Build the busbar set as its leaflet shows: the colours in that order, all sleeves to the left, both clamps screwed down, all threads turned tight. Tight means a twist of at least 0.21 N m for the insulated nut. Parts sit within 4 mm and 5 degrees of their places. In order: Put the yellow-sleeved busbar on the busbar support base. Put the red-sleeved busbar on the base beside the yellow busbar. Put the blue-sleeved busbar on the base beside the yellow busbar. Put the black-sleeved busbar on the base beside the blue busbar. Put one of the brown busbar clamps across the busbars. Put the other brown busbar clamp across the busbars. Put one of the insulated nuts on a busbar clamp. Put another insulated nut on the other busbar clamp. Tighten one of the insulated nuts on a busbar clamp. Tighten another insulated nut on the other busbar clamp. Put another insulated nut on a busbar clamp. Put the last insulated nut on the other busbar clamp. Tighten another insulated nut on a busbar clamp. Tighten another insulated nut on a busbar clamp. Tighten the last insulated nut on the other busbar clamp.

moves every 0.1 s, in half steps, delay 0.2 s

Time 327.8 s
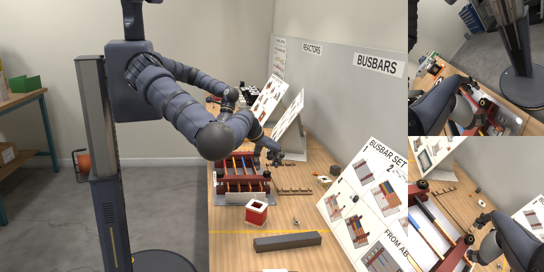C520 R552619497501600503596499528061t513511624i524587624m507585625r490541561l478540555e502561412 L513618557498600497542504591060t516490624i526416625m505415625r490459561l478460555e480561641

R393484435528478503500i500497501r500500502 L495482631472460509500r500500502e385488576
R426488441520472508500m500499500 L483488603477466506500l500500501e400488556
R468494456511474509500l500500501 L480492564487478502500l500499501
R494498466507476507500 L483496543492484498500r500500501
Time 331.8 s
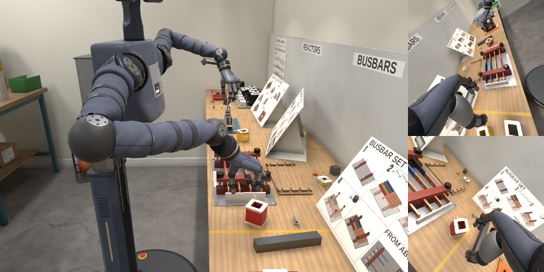C520 R526613441500600500597500526057t514511624i523583626m506583625r490540566l479539560e444550386 L528583605500600499457500590058t515490625i524417625m506417626r490460566l479461559e447514659

B500500467
L499500503 B500500481
hold
R502500503 L498500504500498500500
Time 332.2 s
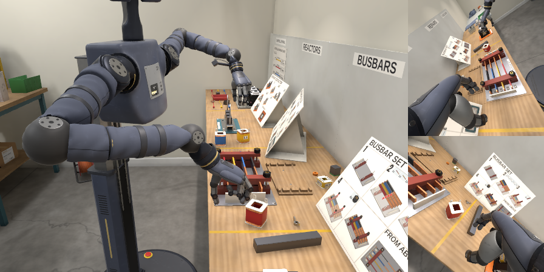C520 R514613428500600500599500513057t514511624i523583626m506583625r490540566l479539560e422550384 L538583590500600500469500595058t515490625i524417625m506417626r490460566l479461559e468514653

hold
hold
hold
R499502520500480500500t501505500i500495500m500495500 L508514483500494500500t500495500i500505500m500505500
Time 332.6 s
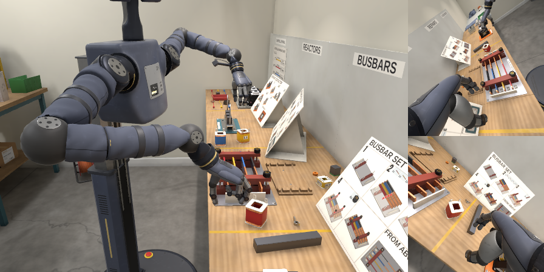C520 R514613429500600500599500513057t514511624i523583626m506583625r490540566l479539560e423550384 L538583591500600500468500595058t515490625i524417625m506417626r490460566l479461559e468514653

R499502544500460500500 L515530466500488500500
R498504562500444500500t500505500i500495500m500495500 L526548449500480500500i500505500m500505500
R499504573500434500500t500504500i500496500m500496500 L535560433500476500500t499496500i500504500m500505500
R498504576500430500500t500504500 L538566424500472500500t499500500i500501500m500501500
